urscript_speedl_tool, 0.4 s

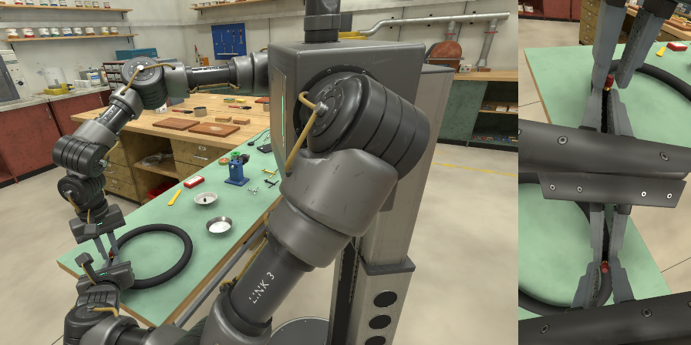R -426 501 550, 0 100 0, -77 0 -63, 17. L -424 531 542, -37 26 89, 92 0 38, 9. Base. Camera 568, -2 46 89, 100 5 0

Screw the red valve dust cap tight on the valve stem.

speedl(in_tool([0.000, 0.001, -0.001, 0.00, 0.00, 0.00]), a=5) # right
rq_move(255) # right
speedl(in_tool([0.000, 0.000, 0.000, 0.00, 0.00, 0.00]), a=5) # left
rq_move(255) # left
set_base([0.000, 0.000, 0.000])
